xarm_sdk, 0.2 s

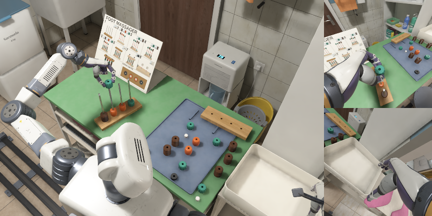R 354 -518 272, 0 0 -100, 100 0 0, 96, tips 15 -12 123, 21 106 124, 4 106 125, -13 107 122, -28 104 102. L 514 394 256, -19 -46 -87, -93 38 0, 29, tips 16 -24 124, 24 -68 125, 7 -68 125, -10 -42 56, -22 -42 51. Base. Camera -203 -269 1186, 57 31 -76, 48 -88 0
right.set_servo_cartesian([354.4, -517.6, 272.1, 180.0, 0.0, 90.0])
right.set_gripper_position(850)
right.move_thumb(14.9, -12.0, 123.1)
right.move_index(21.1, 105.6, 124.2)
right.move_middle(3.9, 106.3, 125.3)
right.move_ring(-12.6, 106.7, 121.6)
right.move_little(-28.1, 104.4, 102.2)
left.set_servo_cartesian([514.2, 393.9, 256.0, -179.9, -30.0, -112.1])
left.set_gripper_position(255)
left.move_thumb(15.5, -23.9, 124.2)
left.move_index(23.6, -67.7, 125.4)
left.move_middle(6.5, -67.5, 125.2)
left.move_ring(-10.1, -42.2, 56.0)
left.move_little(-21.8, -41.6, 51.3)
base.move(0.0, 0.0, 0.0)

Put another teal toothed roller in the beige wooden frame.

right.set_servo_cartesian([354.3, -517.9, 271.9, 180.0, 0.0, 90.0])
left.set_servo_cartesian([513.8, 400.2, 248.9, -180.1, -29.8, -112.0])
left.set_gripper_position(123)
left.move_thumb(16.0, -38.1, 121.2)
left.move_index(22.6, -60.1, 123.7)
left.move_middle(6.1, -60.6, 123.3)
left.move_ring(-10.6, -41.7, 56.3)
left.move_little(-21.3, -41.1, 52.1)
base.move(0.0, 0.1, 0.0)
